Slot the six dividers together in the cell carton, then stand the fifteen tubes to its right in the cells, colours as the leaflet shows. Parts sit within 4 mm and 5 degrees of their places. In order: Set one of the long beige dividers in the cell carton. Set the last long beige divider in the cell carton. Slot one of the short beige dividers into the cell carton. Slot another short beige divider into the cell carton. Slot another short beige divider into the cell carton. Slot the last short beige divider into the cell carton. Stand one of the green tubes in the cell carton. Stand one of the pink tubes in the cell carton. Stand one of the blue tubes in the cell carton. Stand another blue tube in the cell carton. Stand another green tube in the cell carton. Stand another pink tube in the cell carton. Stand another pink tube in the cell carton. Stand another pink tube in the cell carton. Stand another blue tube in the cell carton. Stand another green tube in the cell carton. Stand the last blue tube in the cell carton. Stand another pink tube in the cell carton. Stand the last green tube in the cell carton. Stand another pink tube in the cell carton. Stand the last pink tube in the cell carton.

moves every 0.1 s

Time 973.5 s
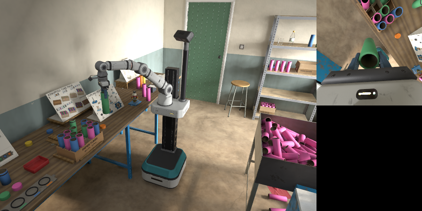C526 R399653599500600501448499585053e463615662

B547511443
B546509443
B543507444
B539505446
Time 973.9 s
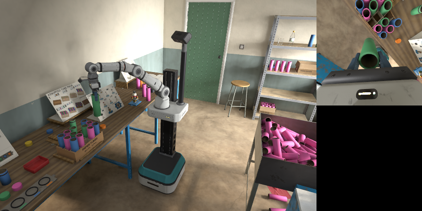C526 R385653588500600501452499588053e453615648

B535503449
B531502455
B526500461
B521499466
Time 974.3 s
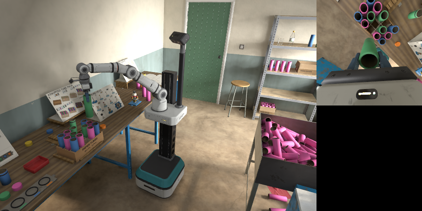C526 R372653585500600501459499591053e444615640

B516498474
R501499500 B510497482
hold
R502499500
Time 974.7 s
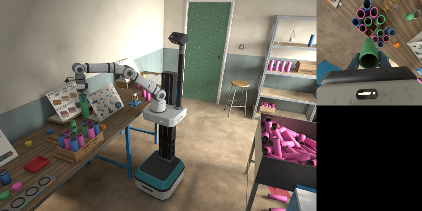C526 R366653586500600501462499593053e440615638

hold
hold
R499501499 B500500500
R496505499
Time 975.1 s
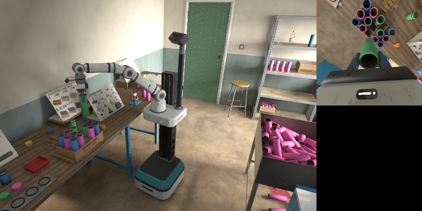C526 R366653586500600501462499593053e439615638

R492513499500501500500
R487527497
R485540495499501500500
R488548496499501500500
